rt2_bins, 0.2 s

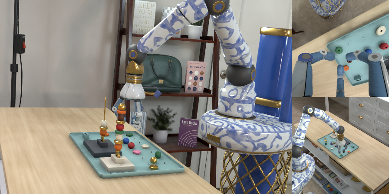R 442 -183 58, 0 0 -100, 96 29 0, 31, tips 0 -24 133, 20 11 133, -20 12 133. Camera 1315 866 406, -66 -73 -18, -75 65 9

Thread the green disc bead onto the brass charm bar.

0 126 127 120 126 129 127 200 128 128 128 128 128 128 128 128 128
